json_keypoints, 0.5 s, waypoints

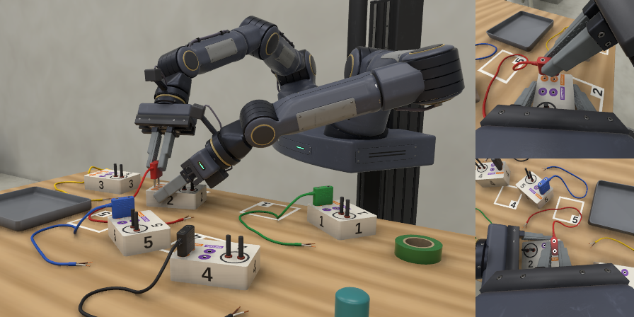R 618 307 77, 33 47 -82, 82 -57 1, 12. L 597 311 24, 66 -45 -60, -57 -82 0, 70. Camera 785 1186 263, -35 -92 -20, -94 35 0
{"right": {"points": [578.7, 250.5, 175.7, 605.1, 315.8, 77.3, 631.3, 297.8, 77.5]}, "left": {"points": [518.0, 365.6, 96.3, 571.7, 274.5, 24.0, 622.6, 348.3, 24.4]}}

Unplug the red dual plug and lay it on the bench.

{"right": {"points": [579.2, 249.7, 187.6, 610.3, 312.2, 89.5, 626.8, 300.8, 89.5]}, "left": {"points": [518.0, 366.1, 94.0, 574.9, 279.8, 21.7, 619.1, 343.8, 21.9]}}
